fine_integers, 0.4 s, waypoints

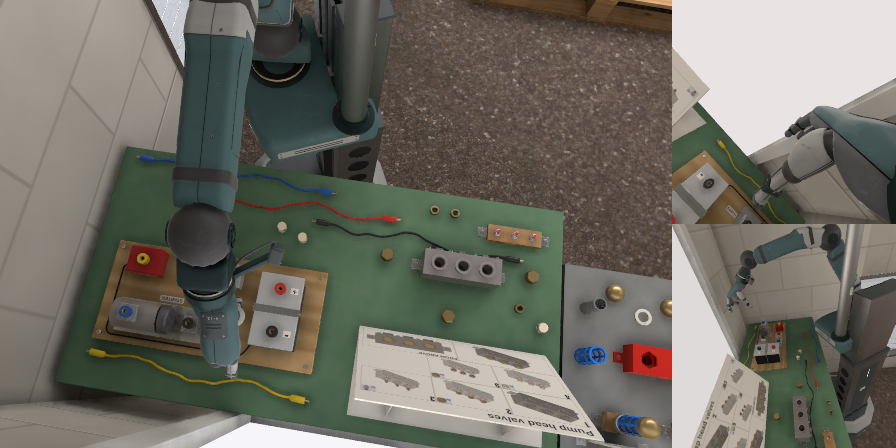R 247 576 389, 2 -6 -100, 28 96 -5, 63, tips 15 -7 124, 15 98 125, 6 44 74. Base. Camera 120 675 1174, -8 -28 -96, -97 26 1
24736,57577,38928,4420,30814,-895,6330,1510,-746,12394,1495,9817,12526,607,4351,7424,0,0,0

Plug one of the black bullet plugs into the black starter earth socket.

21859,54173,34399,-252,29734,-3827,4112,1533,615,12137,1625,7706,10771,606,4350,7412,-4,0,4
